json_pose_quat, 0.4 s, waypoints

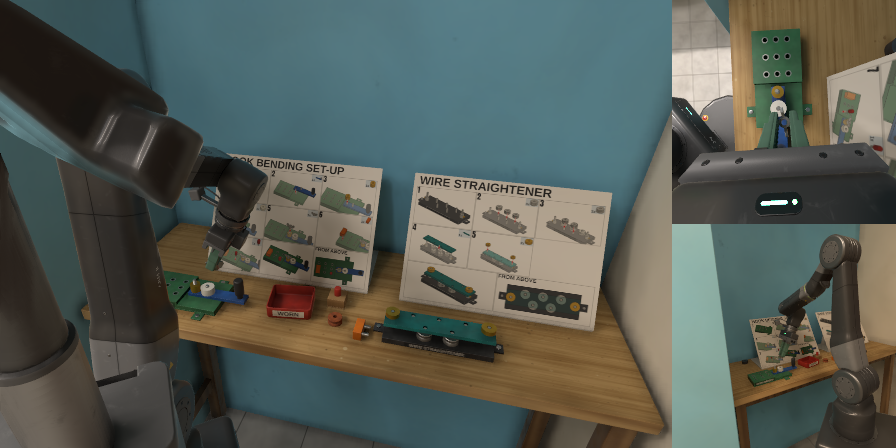R 417 -163 104, 25 34 -90, 82 -57 2, 15. Base. Camera -418 -97 659, 80 -35 -50, -39 -92 1
{"arm": {"position": [0.417, -0.163, 0.104], "rotation": [0.094, -0.864, -0.454, -0.197], "gripper": 0.015}, "base": [0.000, 0.000, 0.000]}

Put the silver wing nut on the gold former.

{"arm": {"position": [0.439, -0.117, 0.083], "rotation": [0.148, -0.816, -0.505, -0.241], "gripper": 0.000}}
